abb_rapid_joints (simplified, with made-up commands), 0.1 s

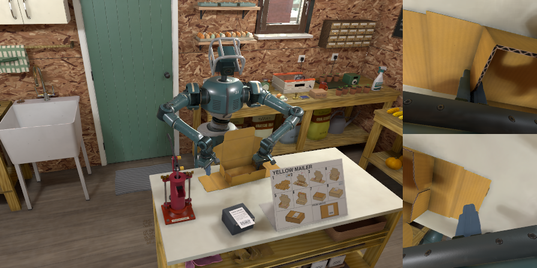R joints 94 38 -111 86 -78 68 1, 509 -182 92, -3 13 -99, 70 -71 -11, 0. L joints 81 39 -106 98 91 -73 -110, 408 164 17, -20 -4 -98, 22 -98 0, 3. Torso joints 460. Base. Camera 1770 -471 1090, -85 16 -50, 17 98 3
T_ROB_R: MoveAbsJ [94.5,37.7,-110.8,86.3,-78.4,68.3,0.6], v10, fine, tool0;
T_ROB_R: g_MoveTo 0.0;
T_ROB_L: MoveAbsJ [80.8,39.0,-106.2,97.6,91.1,-73.0,-109.7], v10, fine, tool0;
T_ROB_L: g_MoveTo 2.7;
Set_torso [460.3];
Set_base [0.0,0.0,0.0];

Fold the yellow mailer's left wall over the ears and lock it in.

T_ROB_R: MoveAbsJ [91.1,39.1,-111.5,82.8,-76.4,64.5,12.9], v150, fine, tool0;
T_ROB_L: MoveAbsJ [80.7,43.3,-107.0,99.1,90.6,-72.8,-112.6], v200, fine, tool0;
T_ROB_L: g_MoveTo 0.0;
Set_torso [462.4];
